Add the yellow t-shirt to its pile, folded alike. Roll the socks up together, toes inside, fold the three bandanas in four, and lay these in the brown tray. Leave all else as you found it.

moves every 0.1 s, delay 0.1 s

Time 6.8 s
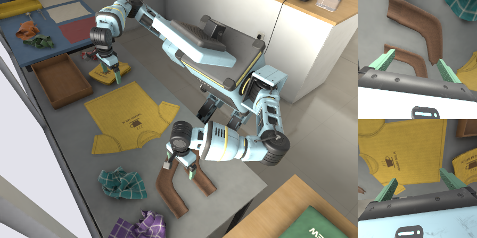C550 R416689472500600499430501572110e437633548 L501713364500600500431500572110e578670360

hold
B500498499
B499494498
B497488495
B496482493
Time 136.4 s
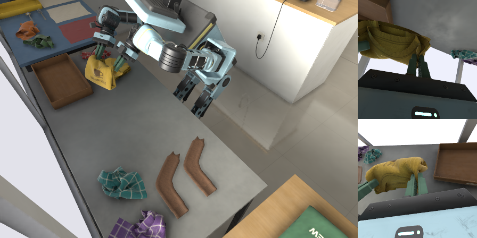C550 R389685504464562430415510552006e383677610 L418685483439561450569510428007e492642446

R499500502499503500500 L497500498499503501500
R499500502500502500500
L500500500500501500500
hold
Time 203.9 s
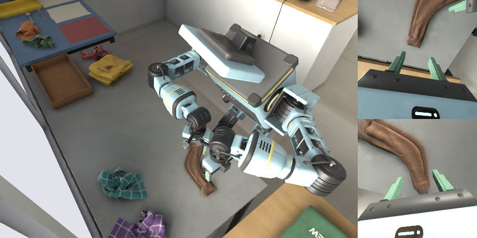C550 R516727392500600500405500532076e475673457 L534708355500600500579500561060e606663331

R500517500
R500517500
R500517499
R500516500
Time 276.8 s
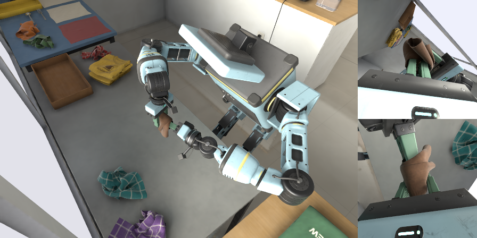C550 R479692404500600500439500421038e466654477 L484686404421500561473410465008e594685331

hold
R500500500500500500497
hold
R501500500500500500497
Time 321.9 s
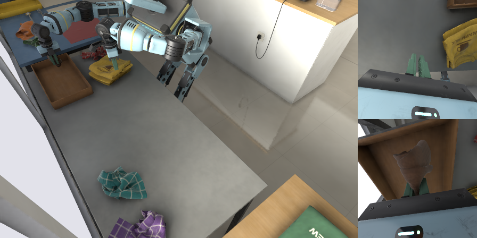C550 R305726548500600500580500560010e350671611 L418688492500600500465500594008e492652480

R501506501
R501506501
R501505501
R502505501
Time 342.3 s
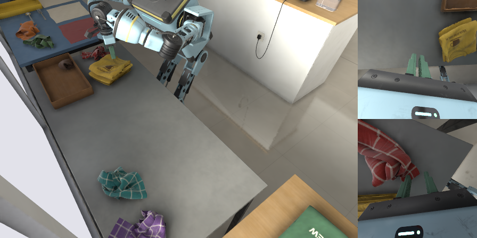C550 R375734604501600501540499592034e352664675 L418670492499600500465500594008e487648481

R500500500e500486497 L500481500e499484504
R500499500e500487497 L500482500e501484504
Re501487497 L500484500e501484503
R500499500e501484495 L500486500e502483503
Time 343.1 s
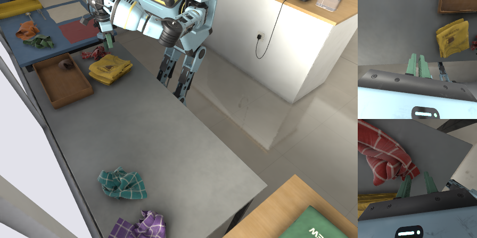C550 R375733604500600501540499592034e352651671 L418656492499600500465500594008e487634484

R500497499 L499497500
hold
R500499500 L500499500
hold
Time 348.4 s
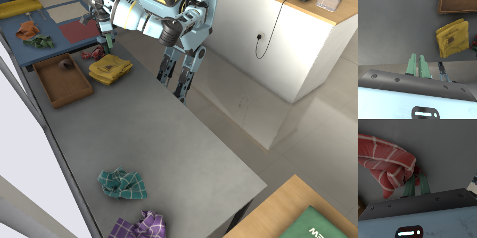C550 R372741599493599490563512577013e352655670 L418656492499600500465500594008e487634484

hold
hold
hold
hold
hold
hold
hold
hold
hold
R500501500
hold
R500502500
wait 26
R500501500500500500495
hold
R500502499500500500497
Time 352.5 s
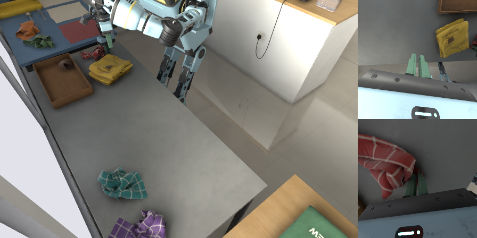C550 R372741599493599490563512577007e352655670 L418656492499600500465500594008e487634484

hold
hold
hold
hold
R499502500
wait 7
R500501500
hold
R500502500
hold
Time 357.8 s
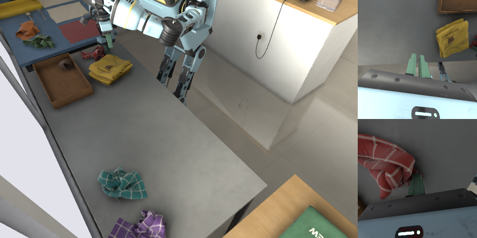C550 R372741598493599490563512577000e352655670 L418656492499600500465500594008e487634484

R500496501502499500500
R500493501502498499540
R500490500502496499540
R500489500504494498530
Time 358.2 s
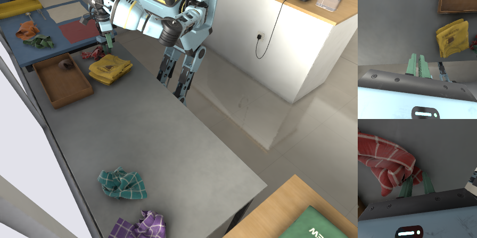C550 R372739599494600492562510578033e352655670 L418656491499600500465500594008e487634484

R500488499504491497500
R501489498504489497500
R501491498504490498500
R501493497503491498500
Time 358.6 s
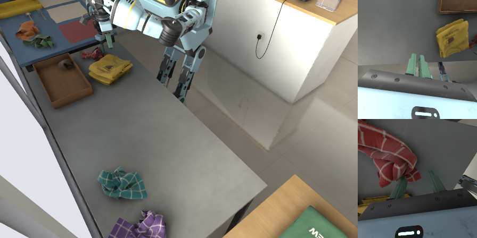C550 R373734598498600497550503586056e352652668 L418656492499600500465500594008e487634484

R500495498502494499500
R500497499501497499500
hold
hold
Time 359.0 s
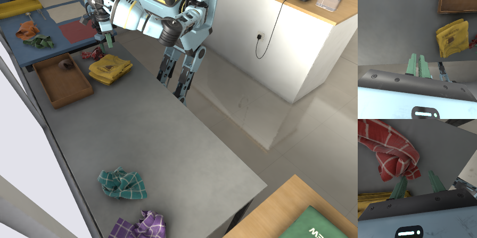C550 R373732597500600500544500590056e351651666 L418656492499600500465500594008e487634484

hold
R500500499500498500504
R500500499500497500500
R501500499500495500500
R501500499500492500500
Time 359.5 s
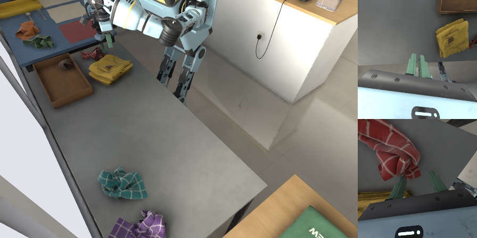C550 R373732597500600500541500591060e351651666 L418656492499600500465500594008e487634484

R501500499501489500500
R501500499501487500500e499497495
R500500498500486500500
R500501498500486500500
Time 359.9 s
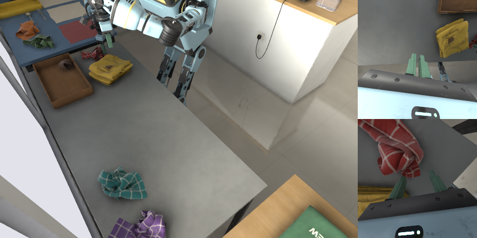C550 R373732596500600501525500597060e351651665 L418656492499600500465500594008e487634484

R501501499500486500500
R501500498500486500500
R501500498500486500500
R500501498500485500500
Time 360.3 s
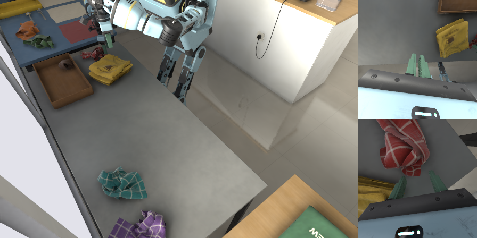C550 R374732596500600500503500600060e350650664 L418656492499600500465500594008e487634484

R500501498500485500500e499497496
R500501498500486500500
R500501498500486500500
R500502498500486500500
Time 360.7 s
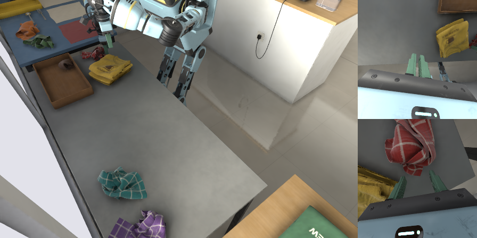C550 R374733595500600500481500598060e350650662 L418656491499600500465500594008e487634484

R500504498500486500500
R500506498501486500500
R500506498501488500500
R500506498500491500500
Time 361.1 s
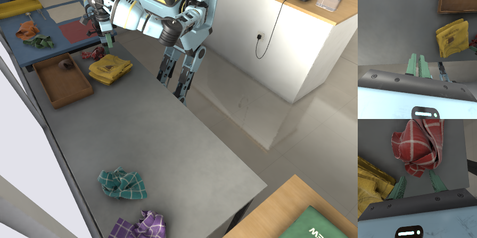C550 R374735594500600501461499592060e350650661 L418656492499600500465500594008e487634484

R500504499499494500500
R500503500500496500500
R500501500
hold
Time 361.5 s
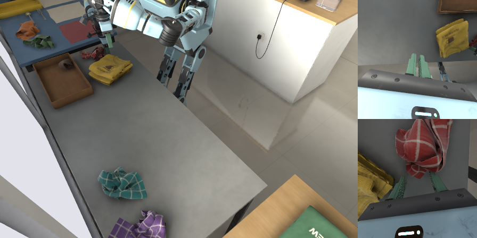C550 R374736593500600500453499588060e350651660 L418656492499600500465500594008e487634484

hold
R500501500
R500502500
R500504500
R499505500
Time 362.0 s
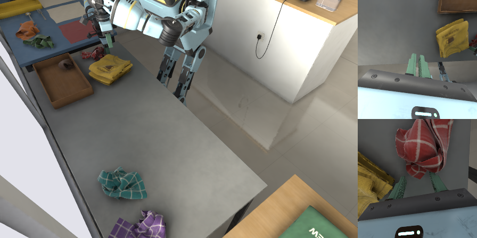C550 R374737593500600500453499589060e350651660 L418656492499600500465500594008e487634484

R499507500
R499507500499501499500e500500498
R499507500
R499506500
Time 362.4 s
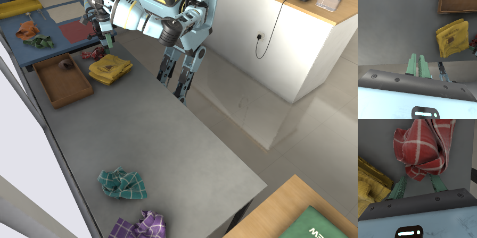C550 R373739593500600500454500589060e350652659 L418656492499600500465500594008e487634484

R500504500
R500502500
R500501500
hold
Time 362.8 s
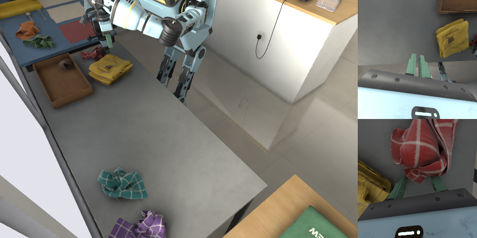C550 R373741593500600500454500589060e350652659 L418656492499600500465500594008e487634484

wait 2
R500501500
hold
R500501500
R500501500500500500494
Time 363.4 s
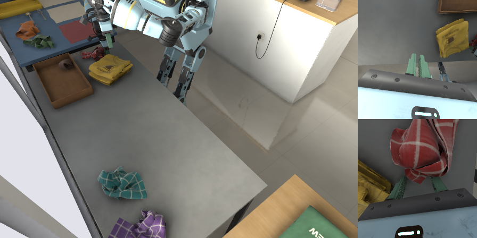C550 R373742593500600500454500589060e350653659 L418656492499600500465500594008e487634484

hold
hold
R500501500500500500497
hold
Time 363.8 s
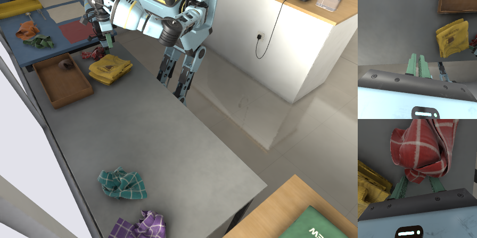C550 R373742593500600500454500589054e349653658 L418656492499600500465500594008e487634484

hold
R500501500500500500494
hold
R500501500500500499497
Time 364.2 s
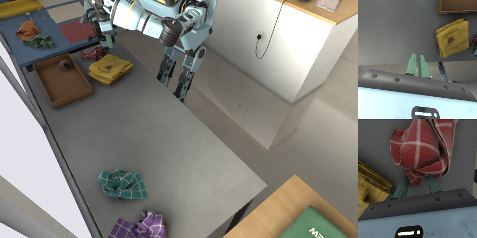C550 R373742593500600500454500589045e349653658 L418656492499600500465500594008e487634484

hold
R500501500499500500494
hold
hold
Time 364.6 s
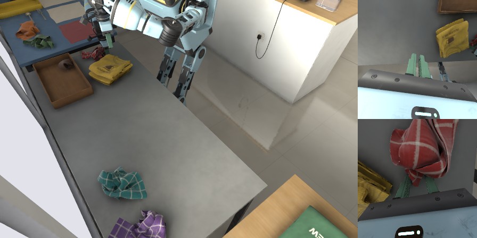C550 R373742593500600500454500589036e350653659 L418656492499600500465500594008e487634484

hold
R500502500500500500494
hold
R500501500500500499497
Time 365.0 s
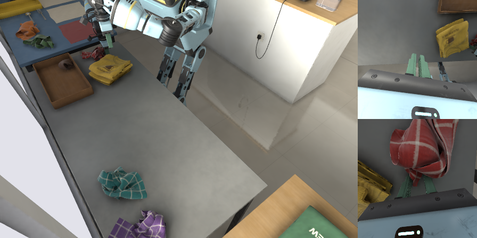C550 R373742593500600499454500589030e350653659 L418656492499600500465500594008e487634484

hold
R500501500500500500494
hold
R501501500500500500497
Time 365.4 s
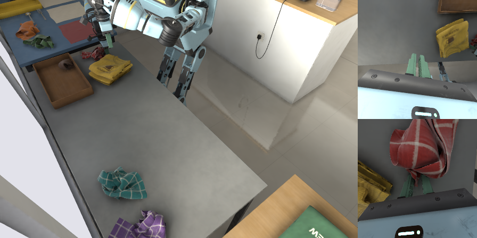C550 R373742593500600500454500589021e350653659 L418656492499600500465500594008e487634484

hold
R500501500500500499494
hold
hold
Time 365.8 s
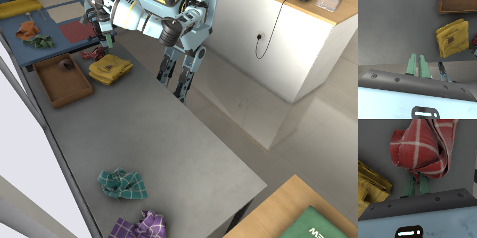C550 R373742593500600500454500589013e350653659 L418656492499600500465500594008e487634484

hold
R500501500500500500496
hold
R500501500500500500497
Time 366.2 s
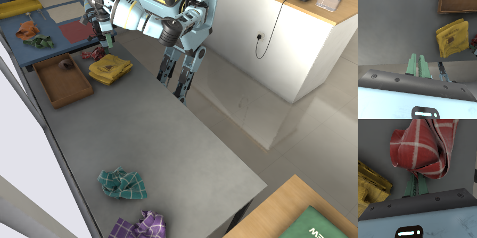C550 R373742593500600500454500589007e350653659 L418656492499600500465500594008e487634484

hold
R500501500500500500497
hold
hold
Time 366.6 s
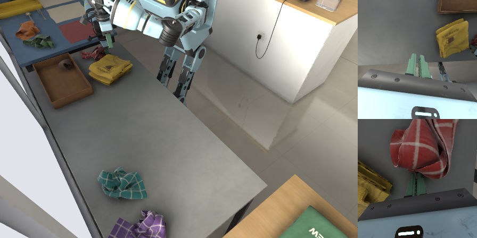C550 R373742593500600500454500589002e350653659 L418656492499600500465500594008e487634484

R500501500500500500504
hold
hold
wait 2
R499497500
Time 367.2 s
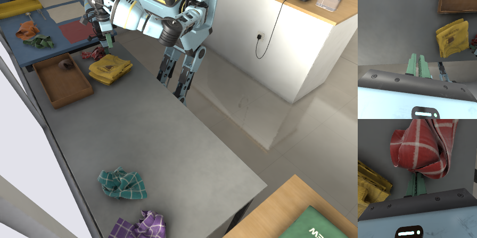C550 R373742593500600500454500589002e350653659 L418656492499600500465500594008e487634484

R499494501500499500500
R497487502500498500500
R496479502500497500500
R494471503500496500500
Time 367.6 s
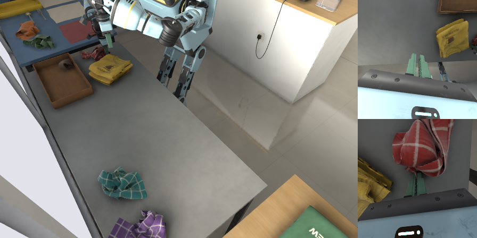C550 R372737594500600500453500588002e350652660 L418656491499600500465500594008e487634484

R493466503500495500500
R492463503500493500500
R492462503500492501500e504485512
R490462502498490502500e505483515
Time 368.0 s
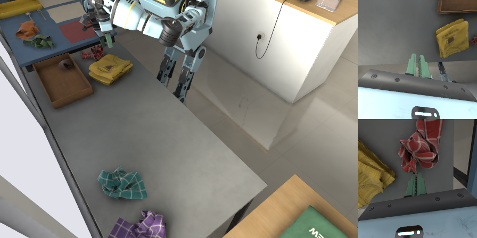C550 R369722595500600499445501584002e351646666 L418656492499600500465500594008e487634484

R489462501497487503500e506487515
R489462501497486503500
R488461500496486503500
R488462499496486503500
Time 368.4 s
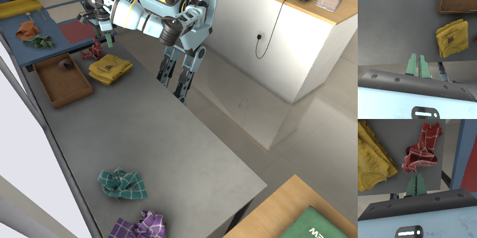C550 R364705595496600494430502572002e353641673 L418656492499600500465500594008e487634484

R489462497497486504500
R490463496497487504500
R491464495496487504500
R491466493496487505500
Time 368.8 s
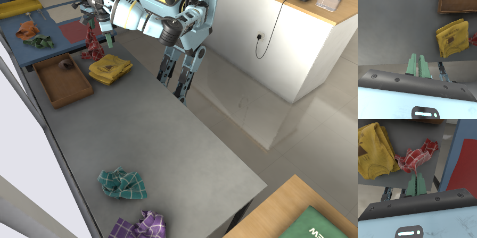C550 R360688594493599486417502556002e355638677 L418656491499600500465500594008e487634484

R491467492496487506500e502490500
R492468490495487507500e502490500
R492469490495487507500e502491500
R491469490495487507500e501493498
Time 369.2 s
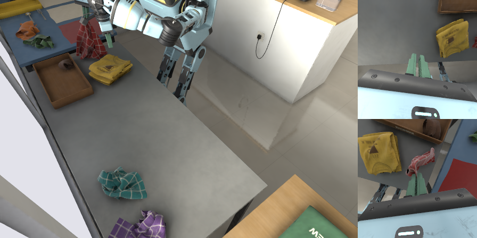C550 R356674590488597478408497538002e356634678 L418656491500600500465500594008e487634484

R491469489495488507500e501492499
R492471489495488507500
R492471488495487507500
R492470488495487508500
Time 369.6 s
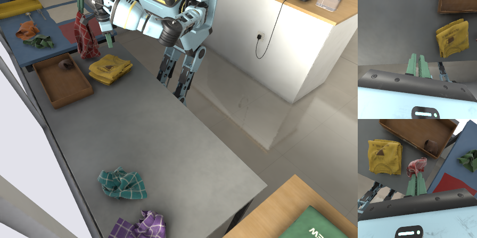C550 R352661586483593467403489521002e357630677 L418656492500600500465500594008e487635484

R493471488495488508500
R493471488496488508500
R493470488497489509500
R494470487497489511500e501487493
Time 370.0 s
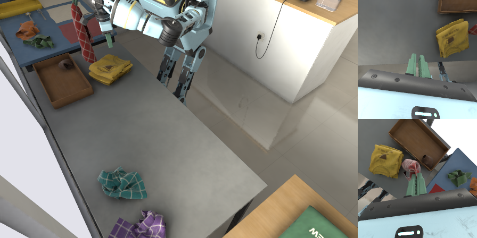C550 R349648580479588458402478503002e356628675 L418656492499600500465500594008e487634484

R495470486497490511500
R496470485498490511500
R497471484498490511500
R498471484498490511500
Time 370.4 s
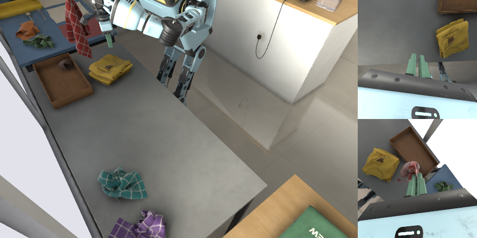C550 R347635574472582450408463490002e357622671 L418656492499600500465500594008e487634484

R499472484498490511500
R499476486498492510500
R500481489499493508500
R500487492499495505500
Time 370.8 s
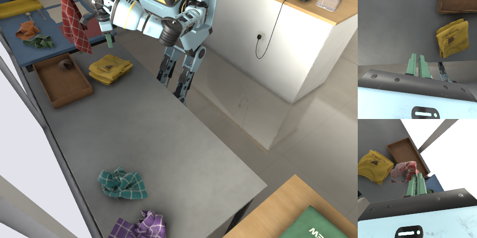C550 R347624568467576444417449479002e357618666 L418656492499600500465500594008e487634484

R499492495499498503500e498501494
R499497498
hold
R501500500500499500500
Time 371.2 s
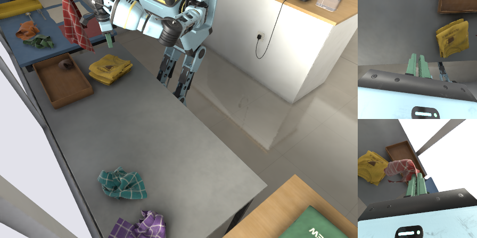C550 R347621566466574442420445477002e356617664 L418656491499600500465500594008e487634484

hold
hold
hold
hold
